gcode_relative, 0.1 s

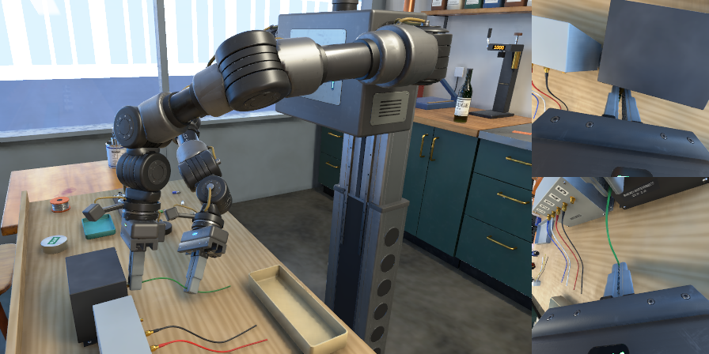R 530 152 26, 51 55 -66, 31 -83 -46, 1. L 638 149 74, 21 21 -95, -4 -97 -22, 8. Base. Camera 759 802 512, -49 -80 -34, -86 52 2

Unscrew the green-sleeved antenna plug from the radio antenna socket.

T1 G91 G1 X0.0 Y0.0 Z0.0 A0.0 B0.0 C0.0 S0.0
T2 G91 G1 X0.2 Y-0.3 Z-0.9 A-4.5 B0.3 C0.1 S0.4
